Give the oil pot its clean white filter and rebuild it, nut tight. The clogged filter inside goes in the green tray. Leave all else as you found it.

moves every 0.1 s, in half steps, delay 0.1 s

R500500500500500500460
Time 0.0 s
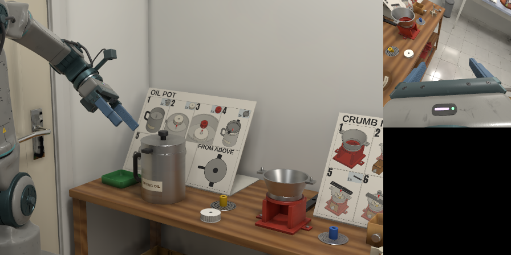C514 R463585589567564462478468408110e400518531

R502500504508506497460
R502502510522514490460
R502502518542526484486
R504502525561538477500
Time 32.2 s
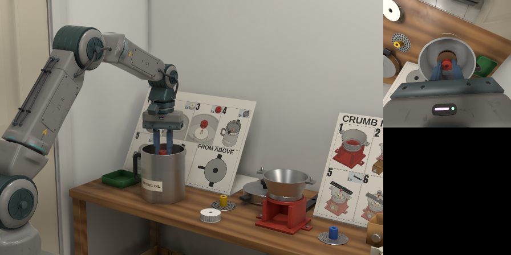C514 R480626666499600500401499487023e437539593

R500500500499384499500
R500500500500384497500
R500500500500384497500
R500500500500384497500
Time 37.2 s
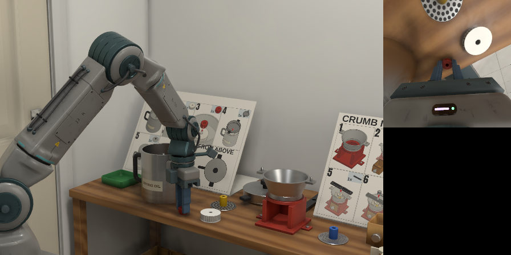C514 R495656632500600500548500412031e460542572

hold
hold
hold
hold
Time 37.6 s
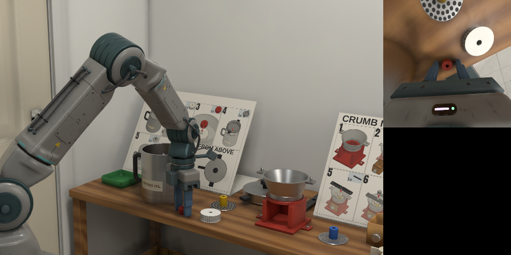C514 R495657632500600499548499412042e460543572

R500480500
R500458500
R500428500
R499410499
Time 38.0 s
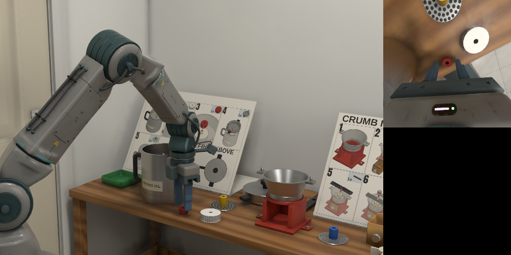C514 R495646632500600500548499412042e457540570

R499398499
R497398500501500499500
R496398507503500497500
R492400515505496494528
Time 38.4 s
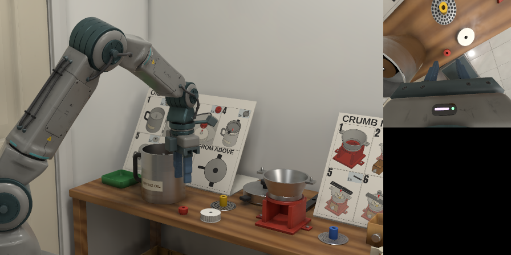C514 R494628633502600501548500412042e448533565

R483408533513490485500
R477420549520488478500
R469442564524484470500
R468464568527482467500
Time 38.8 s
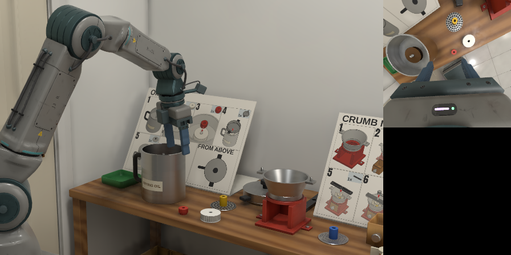C514 R489610644518597517557504418070e437526562

R468482571525482466500
R468488571525484463500
R468498571525484463500
R467504567524484465500
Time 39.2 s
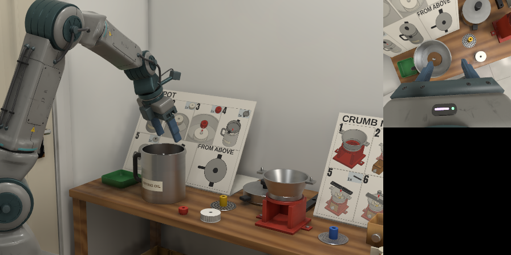C514 R482609658538585537567502426070e427523562

R473520551520488472500
R481532536515490481500
R491526519
R497512506
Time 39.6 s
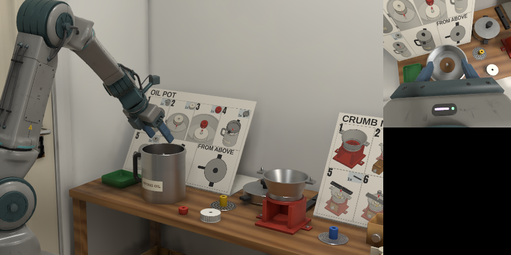C514 R479614665545577546571500430070e424523567

hold
hold
hold
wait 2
R509524508500500500494
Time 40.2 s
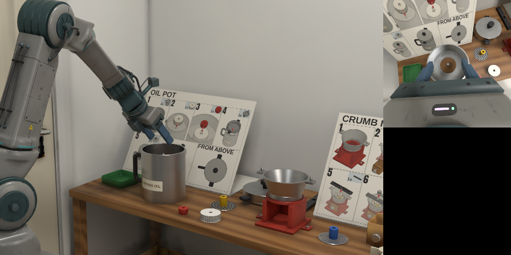C514 R479614665545577546571500429070e424523567

R518548516
R519568520
R514566515
R506552505
